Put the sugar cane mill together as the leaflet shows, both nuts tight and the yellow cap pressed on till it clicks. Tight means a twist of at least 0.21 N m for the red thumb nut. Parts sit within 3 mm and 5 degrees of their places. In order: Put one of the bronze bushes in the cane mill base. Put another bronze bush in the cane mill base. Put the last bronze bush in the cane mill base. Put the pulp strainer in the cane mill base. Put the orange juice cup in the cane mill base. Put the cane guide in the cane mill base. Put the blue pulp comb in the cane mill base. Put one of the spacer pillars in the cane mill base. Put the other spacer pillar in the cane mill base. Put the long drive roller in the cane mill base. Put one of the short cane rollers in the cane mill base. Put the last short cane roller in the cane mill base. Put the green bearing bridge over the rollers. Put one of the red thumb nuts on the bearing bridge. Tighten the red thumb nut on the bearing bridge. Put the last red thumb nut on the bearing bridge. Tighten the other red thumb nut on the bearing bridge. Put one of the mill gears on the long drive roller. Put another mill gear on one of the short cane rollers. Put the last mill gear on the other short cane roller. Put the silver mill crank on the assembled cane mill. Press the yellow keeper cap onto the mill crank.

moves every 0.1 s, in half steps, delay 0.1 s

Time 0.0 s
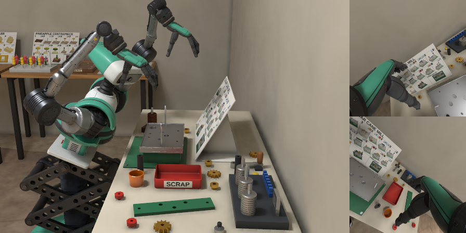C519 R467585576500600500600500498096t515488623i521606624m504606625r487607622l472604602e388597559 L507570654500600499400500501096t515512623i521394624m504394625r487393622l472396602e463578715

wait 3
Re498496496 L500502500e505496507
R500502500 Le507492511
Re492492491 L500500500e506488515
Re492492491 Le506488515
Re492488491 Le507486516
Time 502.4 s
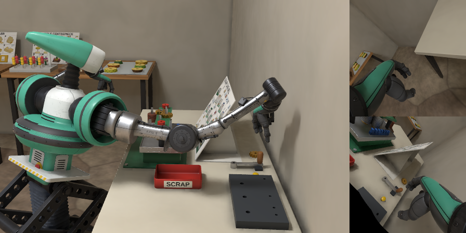C519 R578629573517598503484500599070t515504625i523589626m507589626r490540566l479539560e507622550 L406644753500600500433500425038t516480624i524427626m506427625r490460566l478460559e319631706

R501506506
R505522535e497510497
R510542570e497516500
R512556593e500524513
R511558597 L502502501
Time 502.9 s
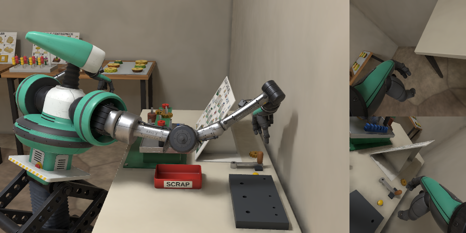C519 R580634582517599502484500599070t515504625i523589626m507589626r490540566l479539560e507624550 L406644753500600500433500425038t516480624i524427626m506427625r490460566l478460559e319631706

R513558598
R514556597
R512556595
R511556594
R512556595500500500500
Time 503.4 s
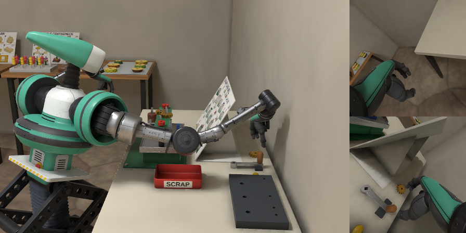C519 R583648606517599502484500599070t515504625i523589626m507589626r490540566l479539560e508630560 L406644754500600500433500425038t516480624i524427626m506427625r490460566l478460559e319631706

R511556591
R508556566
R505554538
R503538515
R501520506
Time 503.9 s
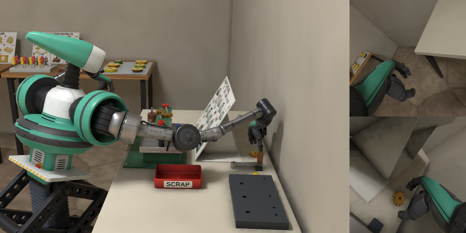C519 R585662623516599502484500599070t515504625i523589626m507589626r490540566l479539560e509632572 L406644754500600500433500425038t516480624i524427626m506427625r490460566l478460559e319631706

hold
hold
R500500500
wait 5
R499500502
hold
hold
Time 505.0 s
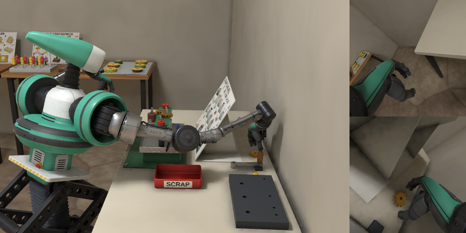C519 R585664623517599502484500599070t515504625i523589626m507589626r490540566l479539560e508633572 L406644754500600500433500425038t516480624i524427626m506427625r490460566l478460559e319631706

hold
R499512502i500502500
R496524505502498501500t500505500i500499500m500497499
R496532505t500502500i500499500m500498500
R499530502t500502500i500497500m500498500
R500520500t500502500i501500500m500498500
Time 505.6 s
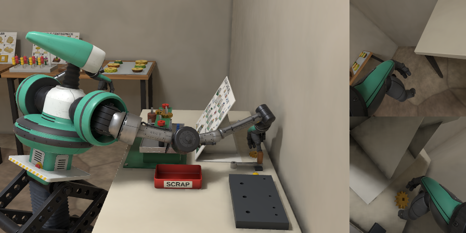C519 R585668624516599503483500599066t515507625i523589626m507587625r490540566l479539560e508635573 L406644754500600500433500425038t516480624i524427626m506427625r490460566l478460559e319631706

Rt500509500i500497500m500495499r500500498l500500498
Rt500499500i500501500m499500500r500500501l501500500
R498500499t500498500i500498500m500501500r500500501
Rr500500501l500500501
Rm500501500
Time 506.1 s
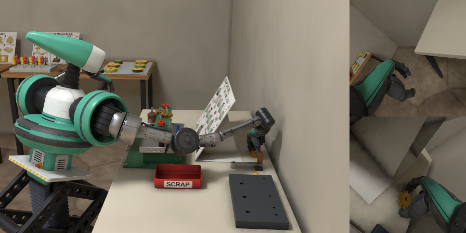C519 R585670624516599503483500599063t515509625i524588626m506586625r490540566l479539559e508635573 L406644754500600500433500425038t516480624i524427626m506427625r490460566l478460559e319631706

Rt500504500i500497500m500495500
Ri500496500
Rm500495500
Rt500504500i500496500m500495500
Rt500504500i500496500m500495500
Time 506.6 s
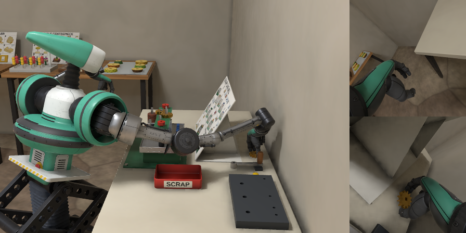C519 R585670624516599503483500599056t515511625i524583626m506581625r490540566l478539560e508636573 L406644754500600500433500425038t516480624i524427626m506427625r490460566l478460559e319631706

Ri500496500m500495500
Rt500499500i500495500m500495500
Ri500495500m500499500
Ri500495500
Ri500494500m500501500
Ri500494500
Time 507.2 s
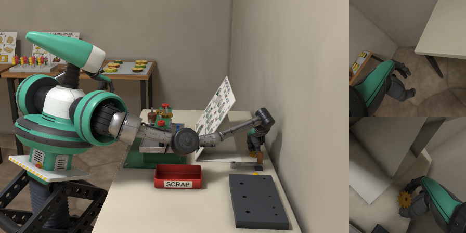C519 R585670624516599503483499599050t515512625i524577626m506577625r490540566l478539560e508636573 L406644754500600500433500425038t516480624i524427626m506427625r490460566l478460559e319631706

Ri500497500
Rt500507499i500497499m500496499r500500499l501500499
Rt501514498i499494498m500493498r500500497l501500497
Rt501519497i499491498m500491498
Rt500515498r500500497
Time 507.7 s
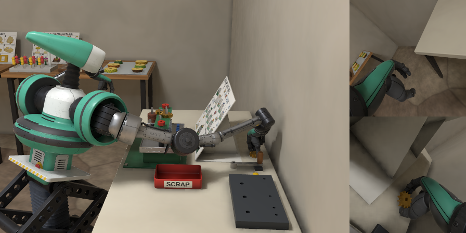C519 R584670624516599503483499599044t516515624i524573625m506575625r490540565l479539559e508636573 L406644754500600500433500425038t516480624i524427626m506427625r490460566l478460559e319631706

Rt500514498i500491499m499490498r500500497l501501497
Rt500514498i500490499
Rt500515498r500500497
Rt500516497r500500497l500500498
hold
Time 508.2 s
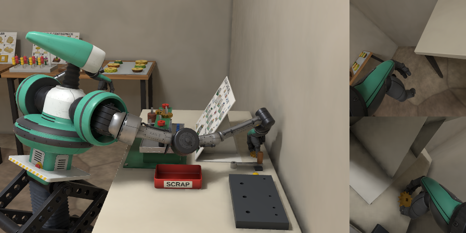C519 R585670624516599503483499599038t515518624i524570625m506571625r490540561l479540555e508636573 L406644754500600500433500425038t516480624i524427626m506427625r490460566l478460559e319631706

R500498500i499492498r500501497l500500498
R500484497
R500470497
R498458493r499501499l500501499
R496456492
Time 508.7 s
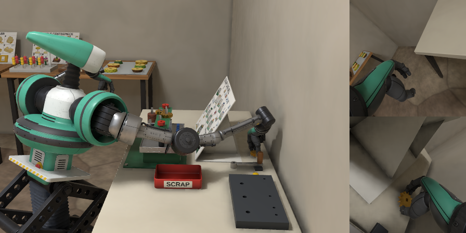C519 R585668624516599503483500599038t515518624i523570625m506571625r490541557l479540552e508635572 L407644754500600500433500425038t516480624i524427626m506427625r490460566l478460559e319631706

R496458489500498500500
R497460487r500502499l500501499
R496460486
R496460486
R495460488
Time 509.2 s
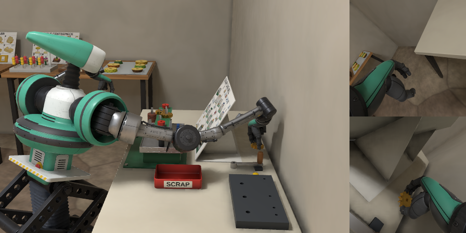C519 R584658621516599503482500598038t515518624i523570625m506571625r490543556l478541551e509632571 L406644754500600500433500425038t516480624i524427626m506427625r490460566l478460559e319631706

R495460488
R496460486500498500500
R497460487
R497460487
R495460488
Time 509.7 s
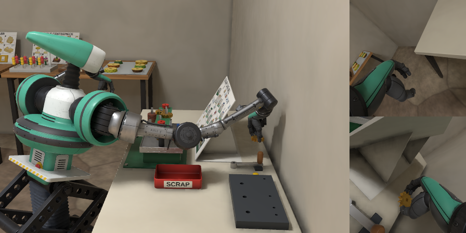C519 R583647618516599504482499598038t515518624i523570625m506571625r490543556l478542551e510627570 L406644754500600500433500425038t516480624i524427626m506427625r490460566l478460559e319631706

R496460486
R496462486
R496462486500498500500
R496460489
R496460489
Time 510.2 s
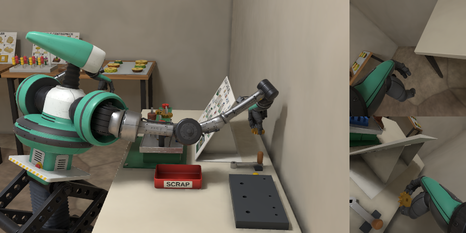C519 R582639615516599504481500598038t515518624i523570625m506571625r490543556l478542551e510624569 L406644754500600500433500425038t516480624i524427626m506427625r490460566l478460559e319631706

R496460486
R496462486
R496460486
R495460488500498500500
R496460486
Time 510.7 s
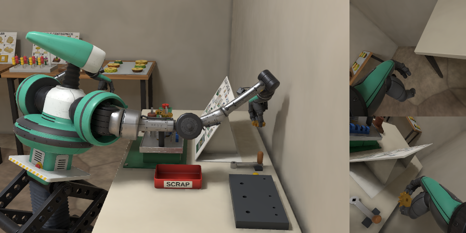C519 R582630612516599504481499598038t515518624i523570625m506571625r490543556l478542551e511619570 L406644754500600500433500425038t516480624i524427626m506427625r490460566l478460559e319631706

R497460487
R497460487
R495460491
R492460491
R490462497500498500500
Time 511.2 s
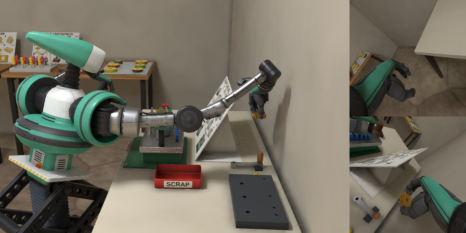C519 R581619609516599504480499598038t515518624i523570625m506571625r490543556l478542551e511611571 L406644754500600500433500425038t516480624i524427626m506427625r490460566l478460559e319631706

R487462500
R485462506500496500500
R485462506
R484460507
R483462504500498500500
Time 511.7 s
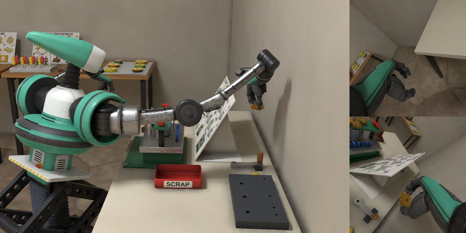C519 R578611610516599504478499598038t515518624i523570625m506571625r490543556l478542551e511606572 L406644754500600500433500425038t516480624i524427626m506427625r490460566l478460559e319631706

R483462504
R485462506500496500500
R485460506e493470499
R485460506e493472496
R485462503500498500500e492474494
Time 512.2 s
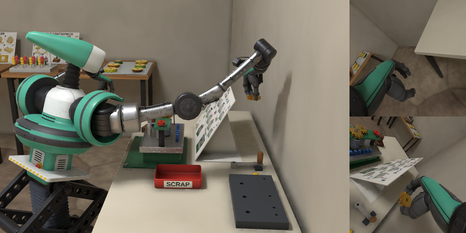C519 R574602611516599505476499597038t515518624i523570625m506571625r490543556l478542551e510600574 L406644754500600500433500425038t516480624i524427626m506427625r490460566l478460559e319631706

R483464504e494474498
R482466506502496501500e497480495
R478470505503496500500e499486489
R472486506500494500500e502508478 Le500502500
R466496503500490500500e504520470
